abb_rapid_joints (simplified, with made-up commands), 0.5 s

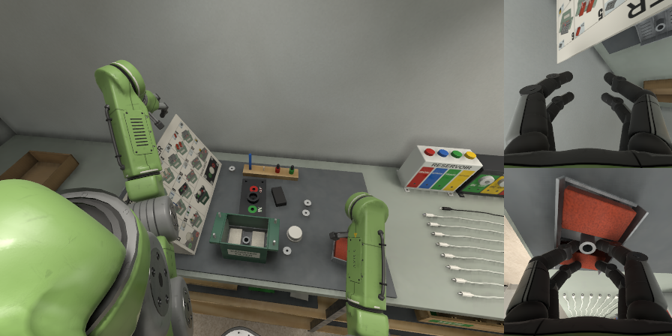R joints -16 6 23 85 108 140 110, 520 -144 847, 13 -26 -96, 90 43 0, 22, tips 18 -19 147, 18 19 146, -18 19 146, -18 -19 146. L joints 45 3 80 51 143 114 81, 497 615 1135, 46 45 -77, -88 36 -31, 46, tips 18 31 147, 18 -31 147, -18 -31 147, -18 31 147. Torso joints 715. Base. Camera 103 38 1560, 60 31 -74, 46 -89 0
T_ROB_R: MoveAbsJ [-16.3,5.6,22.6,84.6,108.1,140.2,110.1], v10, fine, tool0;
T_ROB_R: g_MoveTo 21.9;
T_ROB_R: Set_thumb [18.3,-18.6,146.6];
T_ROB_R: Set_index [18.4,19.3,146.3];
T_ROB_R: Set_middle [-18.4,18.8,146.4];
T_ROB_R: Set_ring [-18.4,-19.0,146.2];
T_ROB_L: MoveAbsJ [45.3,2.6,79.7,51.0,142.8,113.9,80.8], v10, fine, tool0;
T_ROB_L: g_MoveTo 45.6;
T_ROB_L: Set_thumb [18.4,31.0,147.0];
T_ROB_L: Set_index [18.4,-30.6,146.7];
T_ROB_L: Set_middle [-18.4,-30.6,146.7];
T_ROB_L: Set_ring [-18.4,30.6,146.7];
Set_torso [714.9];
Set_base [0.0,0.0,0.0];

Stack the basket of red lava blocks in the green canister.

T_ROB_R: g_MoveTo 22.5;
T_ROB_R: Set_thumb [18.8,-19.1,146.6];
T_ROB_R: Set_index [18.4,19.7,146.5];
T_ROB_R: Set_middle [-18.4,9.9,146.5];
T_ROB_R: Set_ring [-18.4,-11.8,146.2];
T_ROB_L: g_MoveTo 46.1;
T_ROB_L: Set_thumb [18.4,31.1,147.0];
T_ROB_L: Set_index [18.4,-31.0,147.0];
T_ROB_L: Set_middle [-18.4,-31.1,147.0];
T_ROB_L: Set_ring [-18.4,31.0,147.0];
Set_base [0.1,0.2,0.0];
